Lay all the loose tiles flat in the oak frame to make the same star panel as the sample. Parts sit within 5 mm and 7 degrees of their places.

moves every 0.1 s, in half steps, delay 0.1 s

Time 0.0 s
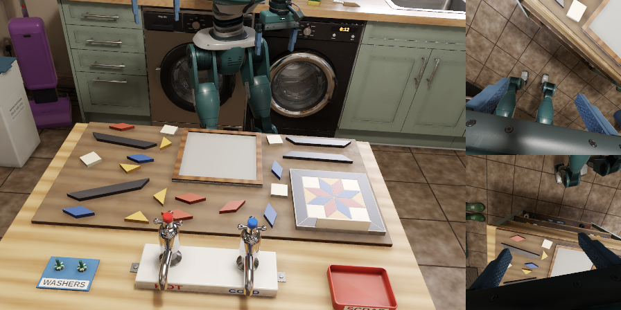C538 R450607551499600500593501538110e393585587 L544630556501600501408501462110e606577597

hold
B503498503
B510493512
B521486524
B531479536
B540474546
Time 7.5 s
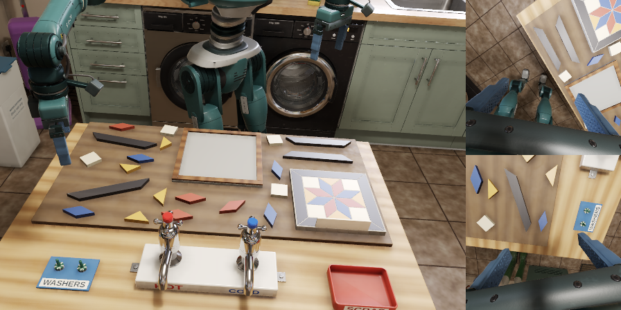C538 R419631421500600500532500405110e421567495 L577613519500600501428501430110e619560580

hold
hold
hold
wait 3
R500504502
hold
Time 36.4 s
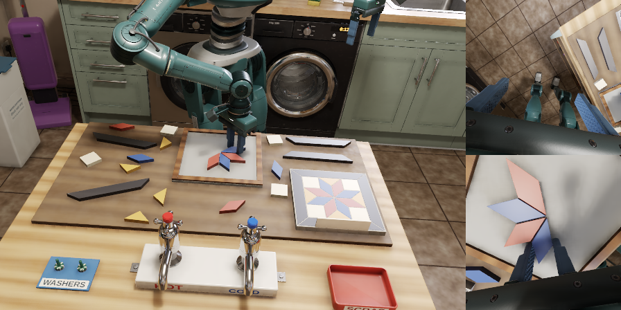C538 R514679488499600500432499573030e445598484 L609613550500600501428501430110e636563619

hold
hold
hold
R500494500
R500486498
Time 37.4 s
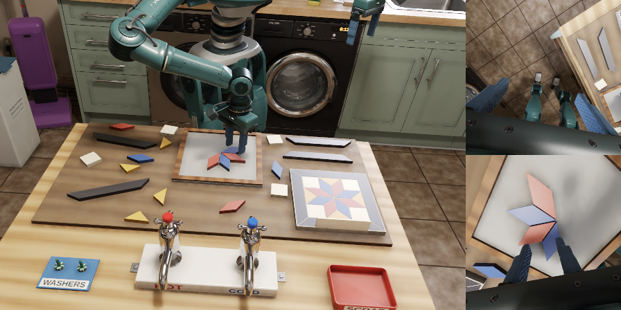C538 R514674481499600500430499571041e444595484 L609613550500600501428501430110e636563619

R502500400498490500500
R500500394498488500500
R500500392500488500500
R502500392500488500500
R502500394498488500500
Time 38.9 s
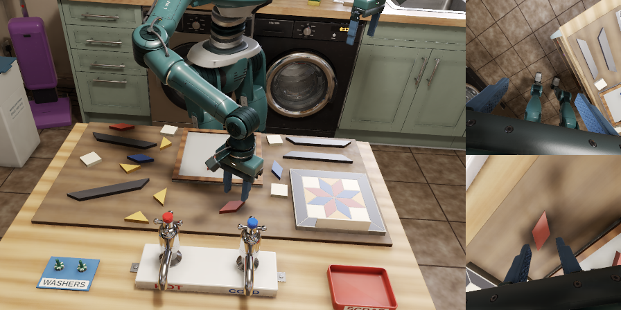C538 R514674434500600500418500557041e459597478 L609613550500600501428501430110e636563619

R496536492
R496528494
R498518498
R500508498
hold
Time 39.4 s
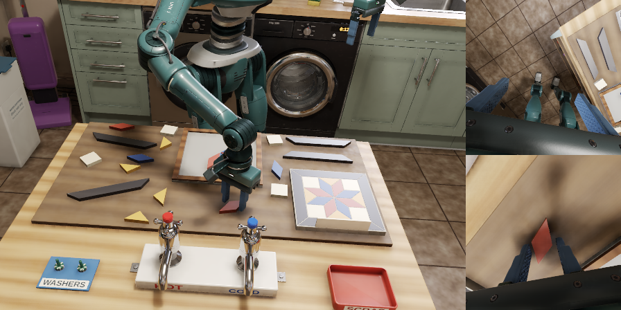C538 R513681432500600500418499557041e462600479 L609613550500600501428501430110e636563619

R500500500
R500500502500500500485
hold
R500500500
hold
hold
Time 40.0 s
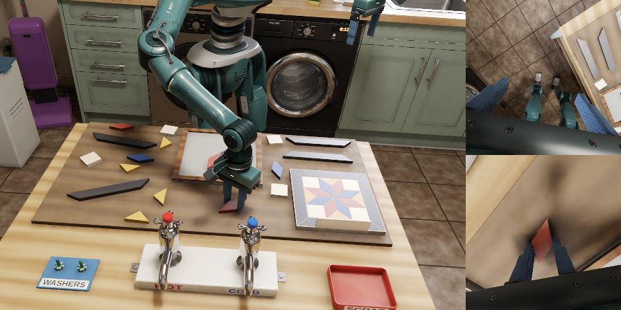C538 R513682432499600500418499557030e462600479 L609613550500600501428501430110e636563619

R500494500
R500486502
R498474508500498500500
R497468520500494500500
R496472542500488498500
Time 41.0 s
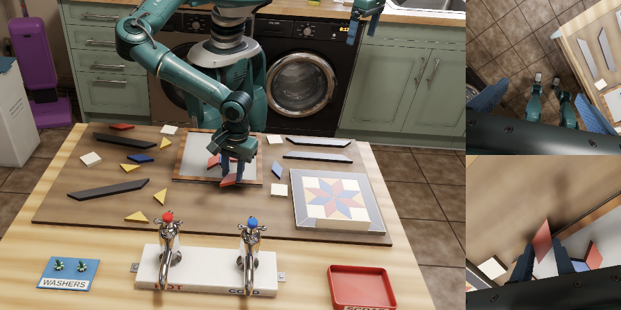C538 R512674453500600500408500540030e448594481 L609613550500600501428501430110e636563619

R490498604502474500500
R490500604500474500500
R490500604500476500500
R492500604502476500500
R491502590502478500500
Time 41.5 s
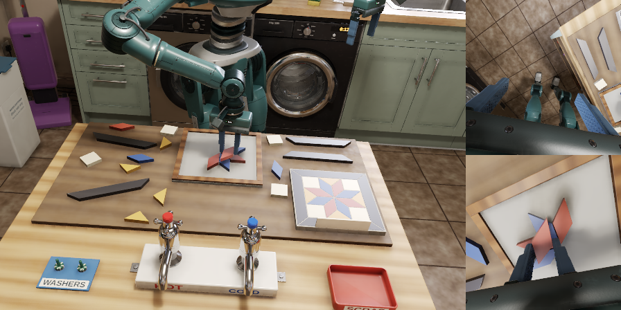C538 R509673480500600500402500518030e440591484 L609613550500600501428501430110e636563619

R493504576502480500500e498500500
R496502552500484500500
R499500530500490500500
R499500514 L500500500
hold
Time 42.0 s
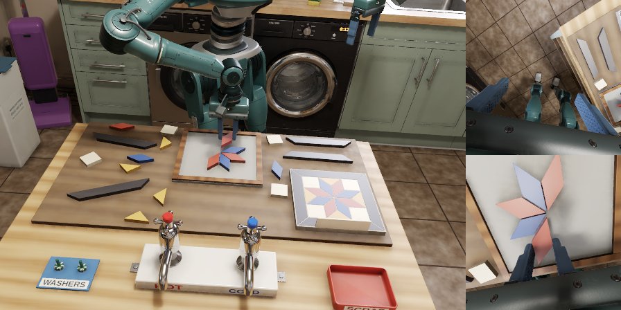C538 R508674495500600500400500504030e439592485 L609613550500600501428501430110e636563619

R500500500
hold
R500502500
R498510498
R498518496
R498520496
R500516498
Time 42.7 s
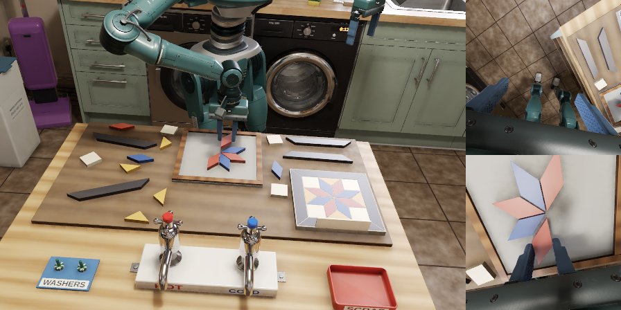C538 R507676495499600500400499504030e439592485 L609613550500600501428501430110e636563619

R500514498
R500512496
R500508498
R500504500500498500510
R500502500500498500505
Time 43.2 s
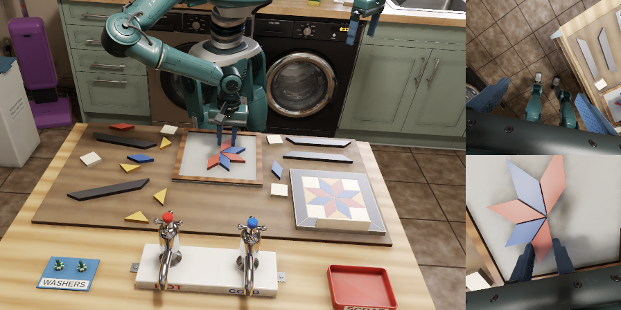C538 R507679494500600500400500504030e440594485 L609613550500600501428501430110e636563619

hold
hold
hold
R500492500
R502484500
R510478494498498500500
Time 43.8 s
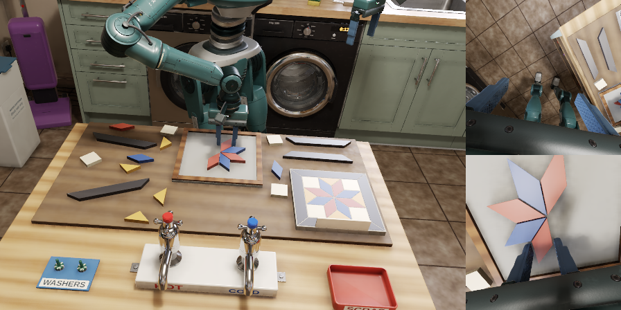C538 R507679494500600500400500503035e440594485 L609613550500600501428501430110e636563619

R520476487498492500506
R537482479500482500500
R553492468500474502500
R572498457500468500500
R584500449500464500500
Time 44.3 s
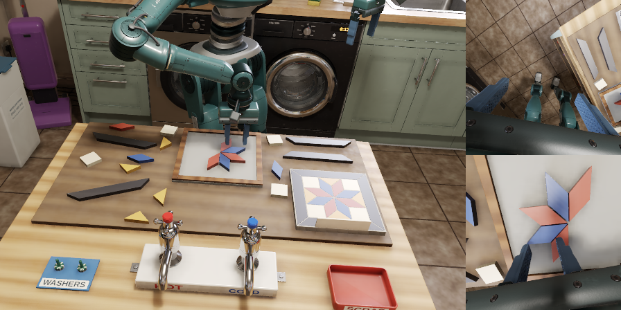C538 R516675489499600500401499489041e445595483 L609613550500600501428501430110e636563619

R588500447500462500500
R586500449500462500500
R576500453500466500500
R563500460498470500500e562504492
R543500472498478500500e544498494
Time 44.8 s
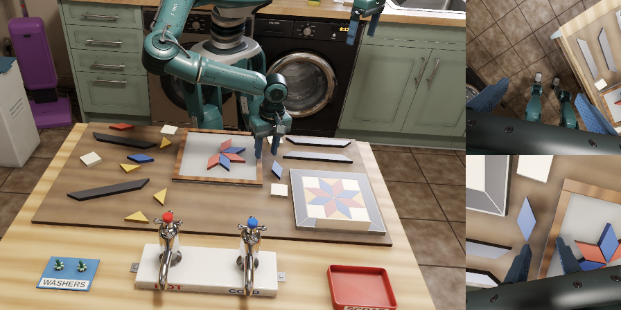C538 R538675476499600500409499458041e464601479 L609613550500600501428501430110e636563619

R527500483500486498500
R514500491
hold
hold
hold
R502516496
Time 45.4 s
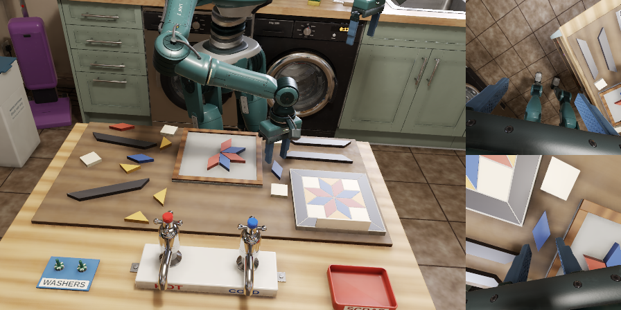C538 R543675473500600500413500450041e471601478 L609613550500600501428501430110e636563619

R504532494
R506536494
R506526494
R502516496
R500508498
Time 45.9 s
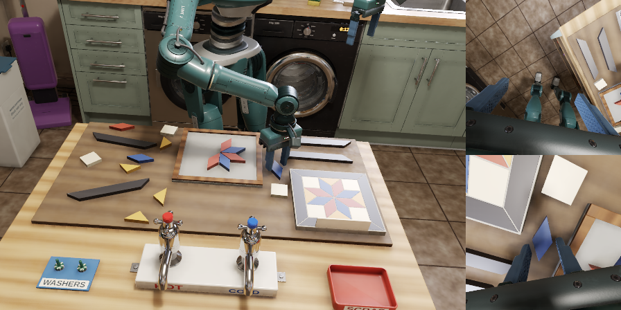C538 R544681471500600500413500450041e473604479 L609613550500600501428501430110e636563619

R500504500
hold
hold
R500500500500500500485
hold
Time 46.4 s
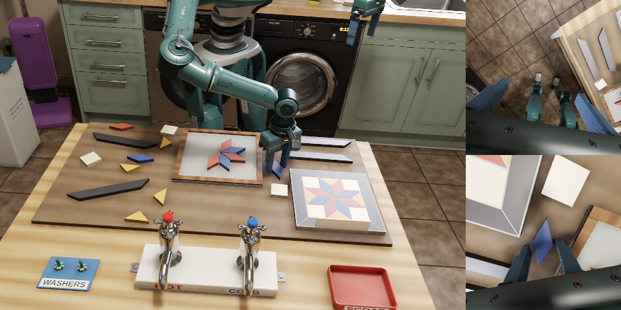C538 R544682471500600500413500450041e473604479 L609613550500600501428501430110e636563619

hold
hold
R500498500
R500492500
R498484500
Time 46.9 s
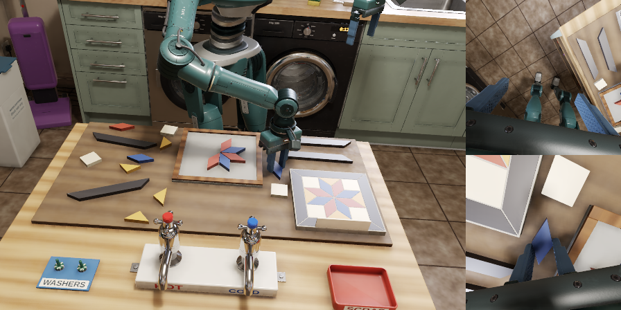C538 R544682471500600500413500450030e473604479 L609613550500600501428501430110e636563619

R492476504
R482470509500498500500
R463472517500494500500
R445478528500492500500
R425488539500490500500
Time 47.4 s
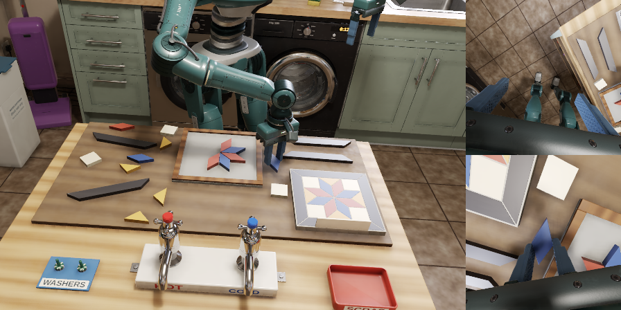C538 R540676473500600500414500449030e468601478 L609613550500600501428501430110e636563619

R414492545502488500500
R408494548502488502500
R410496547502488502500
R410500547500488500500
R410500545500488500500
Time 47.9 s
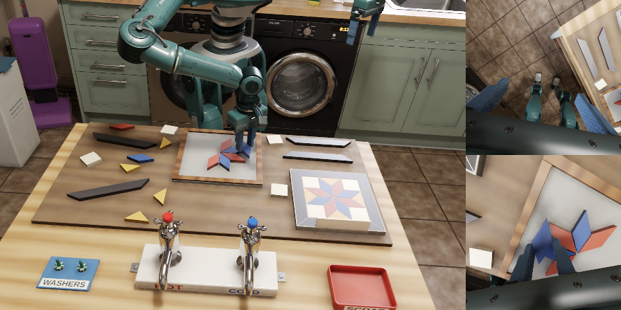C538 R518673484499600500420500440030e448594481 L609613550500600501428501430110e636563619

R420502541502488500500
R433502535502490500500
R455504524500492500500
R473502515
R486500507
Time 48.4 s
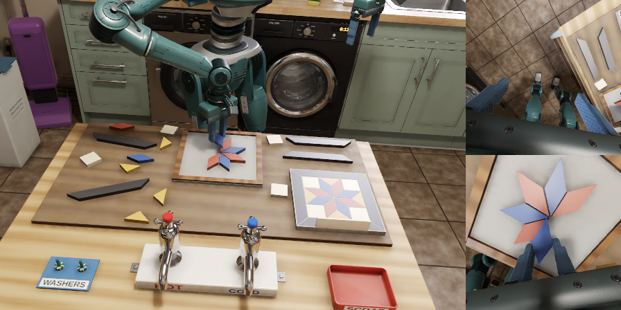C538 R500674494500600500426500433030e433585487 L609613550500600501428501430110e636563619

hold
R500500500
hold
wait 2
R500510498
R500518496500498502500
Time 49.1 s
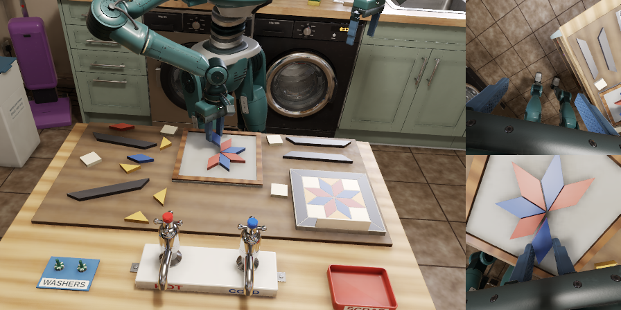C538 R498674495500600500426500432030e432584487 L609613550500600501428501430110e636563619

R500520496
R502514496
R502514498
R502514498
R502510500
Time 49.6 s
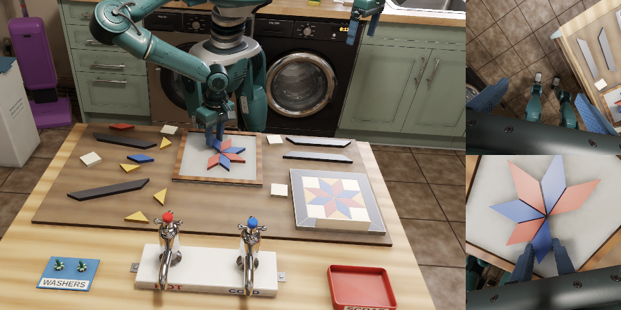C538 R498679494499600500427499432030e434587487 L609613550500600501428501430110e636563619

R500504500500500500510
R500500500500500500505
hold
R500492500
R498486500
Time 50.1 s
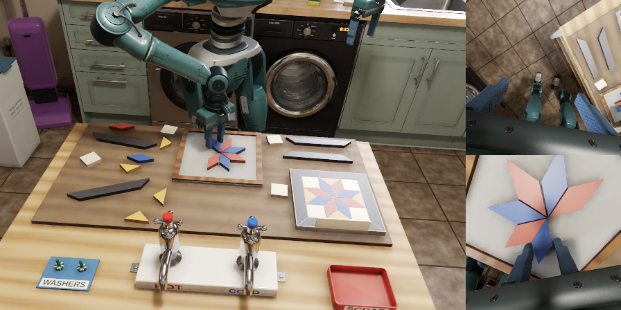C538 R498679494499600500427499432035e434588487 L609613550500600501428501430110e636563619

R490478496
R478476493500496500506
R453482486498490500500
R431490481500488500500
R409496473500484500500
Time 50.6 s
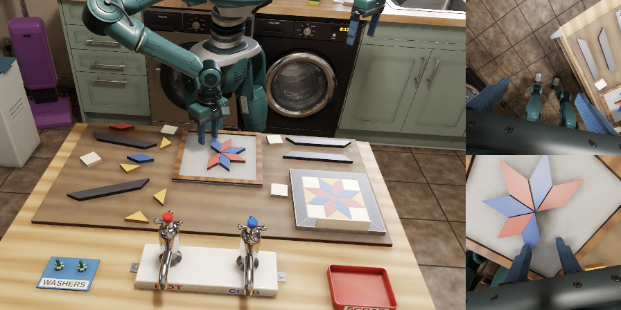C538 R493675492499600499429499429041e430582489 L609613550500600501428501430110e636563619

R395500468500482500500
R387500468500482500500
R387500466500482500500e464436543
R387500466500482500500
R391498466500482500500
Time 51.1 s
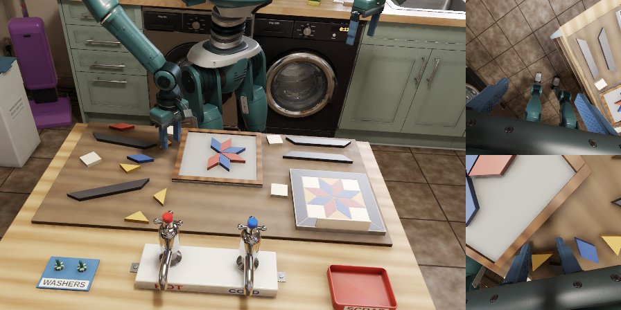C538 R464674484499600500442499418041e418564499 L609613550500600501428501430110e636563619

R401498472500482500500
R417500477500484500500
R441500484500488500500
R464500489
R486500495500496502500
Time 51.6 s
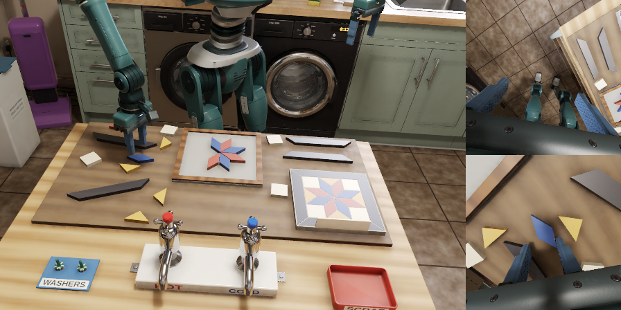C538 R442674478500600500453500412041e416555505 L609613550500600501428501430110e636563619

hold
R500500500
hold
R502502500
R506518498
R512532496500500498500
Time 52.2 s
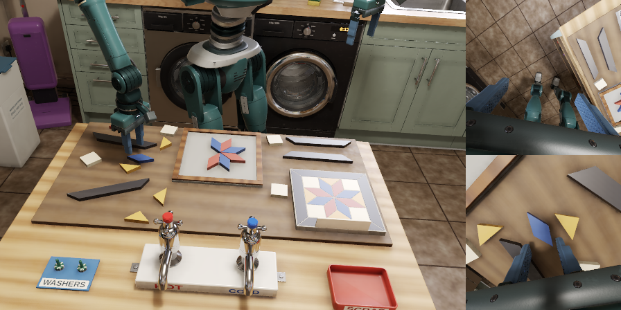C538 R442674477499600500454499411041e416554505 L609613550500600501428501430110e636563619

R514536495
R510528496
R506518498
R502508498
R500504500
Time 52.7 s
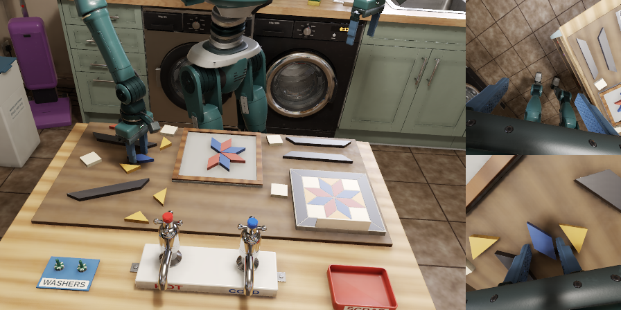C538 R444681476500600500454500411041e417561501 L609613550500600501428501430110e636563619

hold
R500500500
R500500500500500500485
hold
R500500500
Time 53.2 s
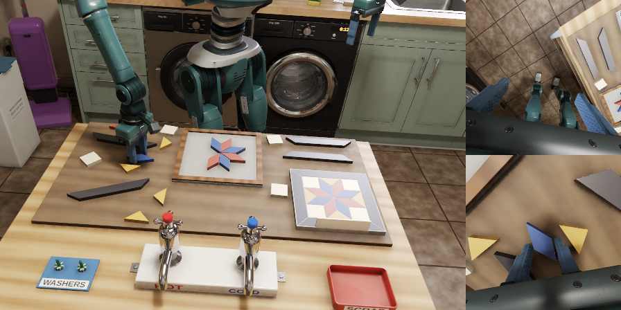C538 R444682476500600500454500411033e417561500 L609613550500600501428501430110e636563619

hold
R500498500
R500492500
R502486500
R510476500500498500500
R520470499500494500500
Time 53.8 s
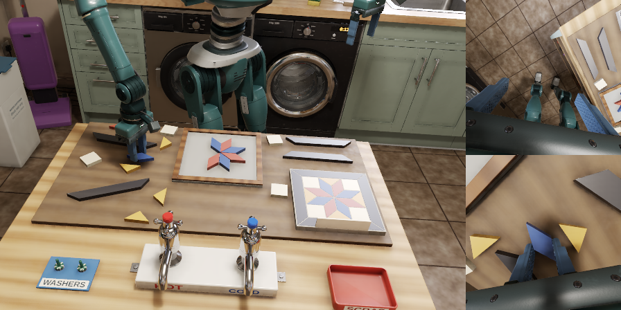C538 R444680476500600500454500411030e417560501 L609613550500600501428501430110e636563619

R538472503500488500500
R556480504500484500500
R576488505500480500500
R588492505500478500500
R594494506500476500500
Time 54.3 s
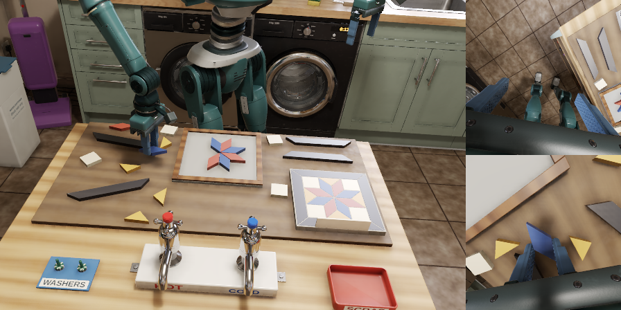C538 R455674477500600500464499407030e417560501 L609613550500600501428501430110e636563619

R596496506500476500500
R596500506500476500500
R592502506500476498500
R580502505500478498500
R568504505500482500500
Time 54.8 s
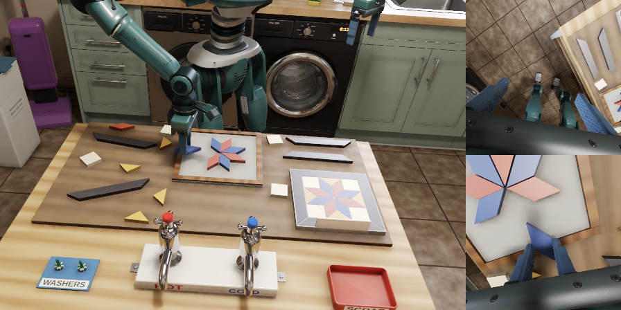C538 R480674479500600500486499401030e423573493 L609613550500600501428501430110e636563619

R548504502500486500500
R530502503500492500500
R512500502
hold
hold
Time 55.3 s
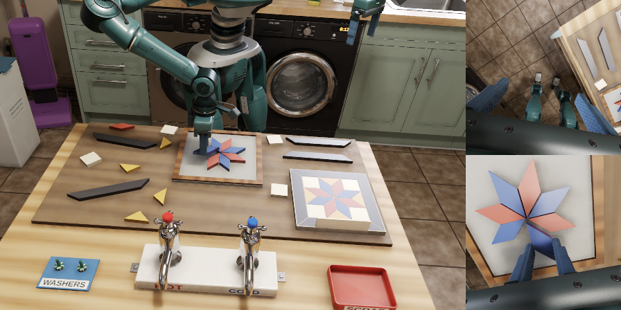C538 R491674479500600500496500400030e428580489 L609613550500600501428501430110e636563619

R498508500
R498514500
R498516502500498500500
R500514500
R502514500
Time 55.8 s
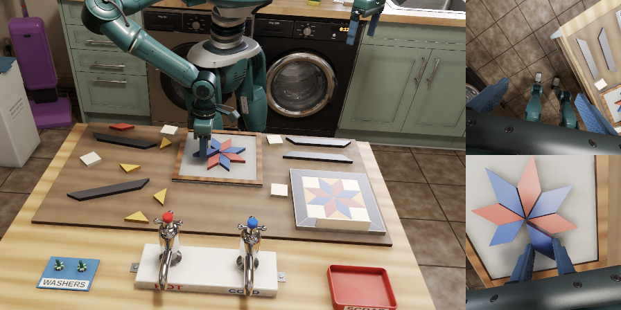C538 R491677480500600500497500400030e429581489 L609613550500600501428501430110e636563619

R504514500
R502510500
R500504500500500500510
R500502500500500500505
hold
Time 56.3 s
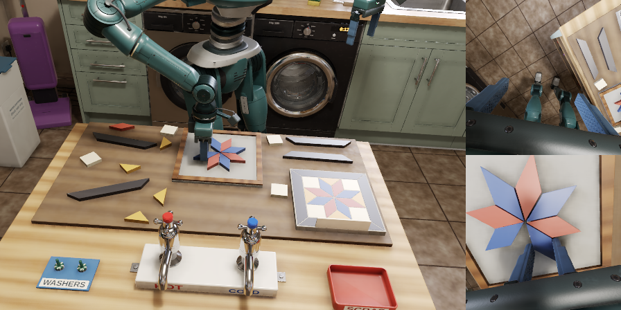C538 R491679479500600500497500400035e430583489 L609613550500600501428501430110e636563619

hold
R500498500
R500492500
R498484500
R490478504500502500500
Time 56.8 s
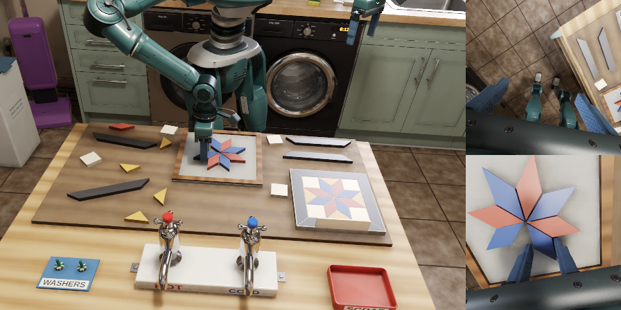C538 R492679479500600500497500400035e430583489 L609613550500600501428501430110e636563619

R480474511500504500506
R459480522500506500500
R439490530500506500500
R417496541502508500500
R406498550502508500500
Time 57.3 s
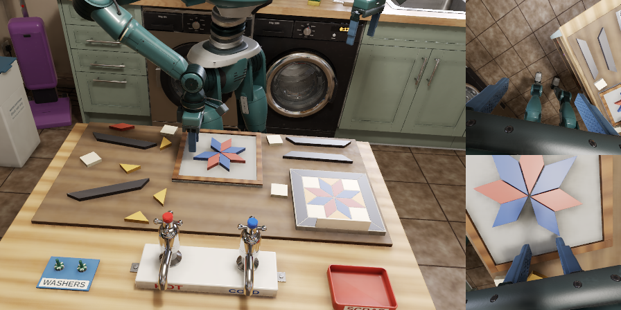C538 R481674485500600499493499400041e424575492 L609613550500600501428501430110e636563619

R398500554500510500500e466434543
R398500554500510500500e472436543
R400498552500510500500e478436541
R396500552502510502500
R398500552500510500500
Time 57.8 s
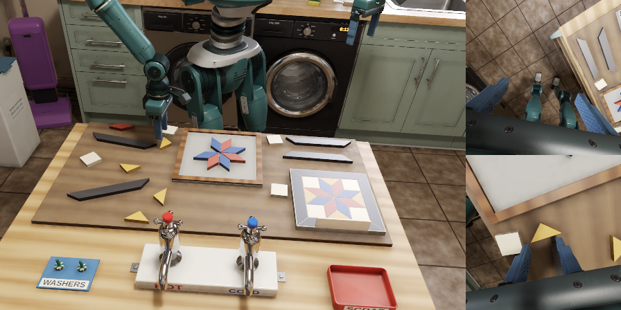C538 R455674498500600499484499401041e416557503 L609613550500600501428501430110e636563619

R398500552500510500500
R398498554500510500500
R400498552502510500500
R412500545502508500500e480482549
R427500537500508502500e480490549
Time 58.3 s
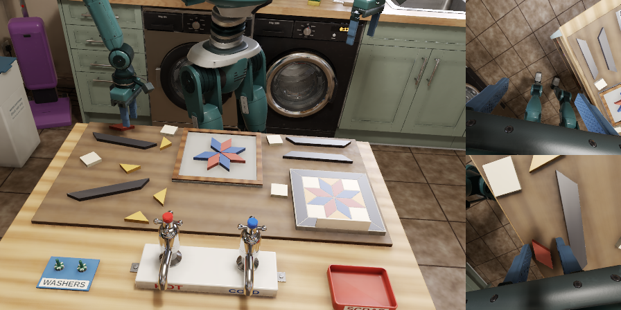C538 R429674512500600500475500403041e413546513 L609613550500600501428501430110e636563619

R451500526e485494537
R469500517500504500500e493496518
R484500507e496498508
Re498500504
hold
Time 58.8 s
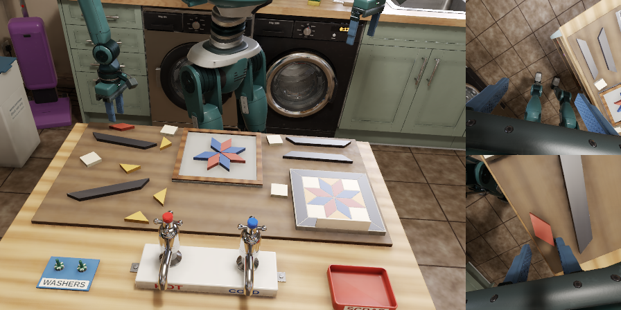C538 R419674517500600499471499404041e409545521 L609613550500600501428501430110e636563619

hold
R506518496
R510534494500500502500
R512538492
R508530494
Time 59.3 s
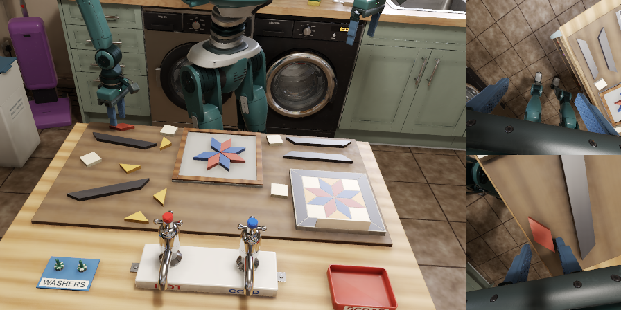C538 R420678516499600500471499404041e408548521 L609613550500600501428501430110e636563619

R506518498
R502508500
R500504500
hold
R500500500
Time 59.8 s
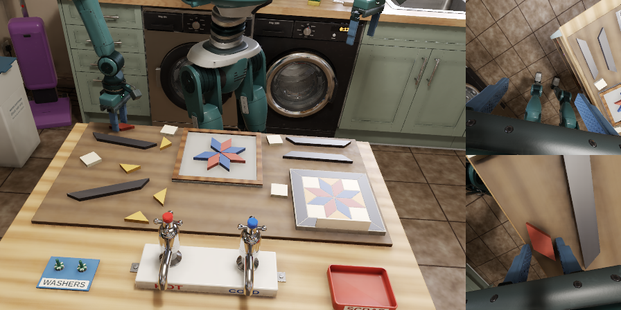C538 R421682515499600500471499404041e407553520 L609613550500600501428501430110e636563619

R500498500500500500485
hold
R500500500
hold
R500500500
